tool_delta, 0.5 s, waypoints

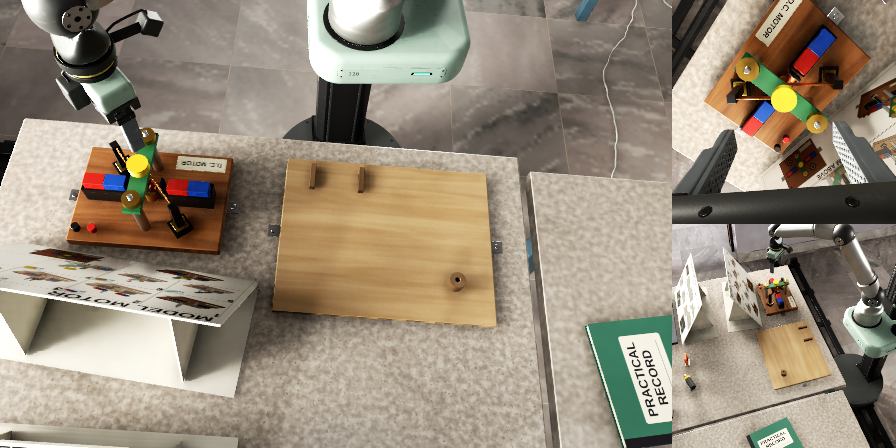R -268 692 488, 0 100 0, 66 0 -75, 80. Base. Camera 923, 6 90 44, 100 -6 0

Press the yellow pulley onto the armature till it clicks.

R500501490500500500500 B500500500
